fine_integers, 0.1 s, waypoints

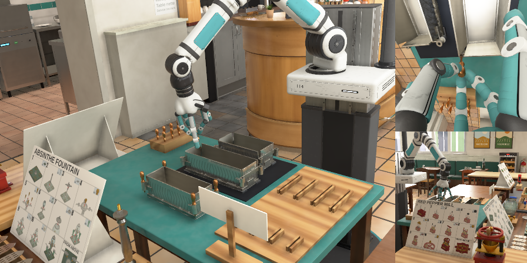R 507 -285 970, -19 2 -98, 37 -92 -9, 6, tips 0 -12 145, 94 -30 144, 7 9 146, -5 8 146, -89 -29 145. Base. Camera 1520 599 1497, -70 -61 -37, -62 78 -9
50688,-28521,97014,-30126,-5978,2905,586,0,-1170,14546,9381,-3044,14357,722,908,14638,-532,786,14600,-8910,-2875,14494,0,0,0

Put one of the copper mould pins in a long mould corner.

50435,-28313,95782,-30127,-5972,2905,880,0,1320,12679,9435,-3086,14316,-621,-1076,12940,815,-1053,12976,-8923,-2868,14486,7,-22,-1
